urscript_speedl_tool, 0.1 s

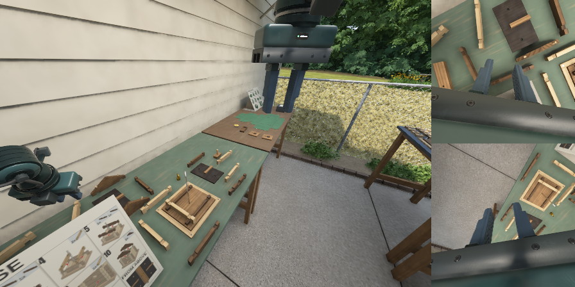R 121 75 280, 0 100 0, -99 0 -12, 32. L -451 363 304, -25 89 38, 94 12 33, 32. Base. Head -7 30. Camera 602, 0 49 87, 100 0 0

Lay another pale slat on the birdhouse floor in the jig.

speedl(in_tool([0.000, 0.000, 0.000, 0.00, 0.00, 0.00]), a=5) # right
rq_move(181) # right
speedl(in_tool([-0.068, -0.228, 0.127, -0.12, -0.03, 0.51]), a=5) # left
rq_move(181) # left
set_base([0.000, 0.000, 0.00])
set_head([0.00, 0.00])
